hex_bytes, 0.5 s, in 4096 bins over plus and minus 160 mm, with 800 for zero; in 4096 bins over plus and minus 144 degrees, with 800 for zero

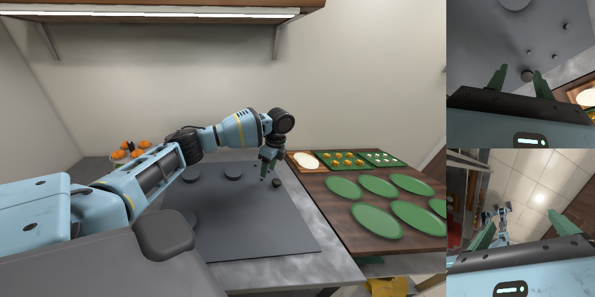R 399 158 -253, 0 100 0, 66 0 -75, 110. L 176 382 455, -2 100 1, 70 1 71, 54. Base. Head 49 32. Camera 1311, 0 52 85, 100 0 0

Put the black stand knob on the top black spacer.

80080080080080080000068D9268847FD7F27DA82F800800800800800
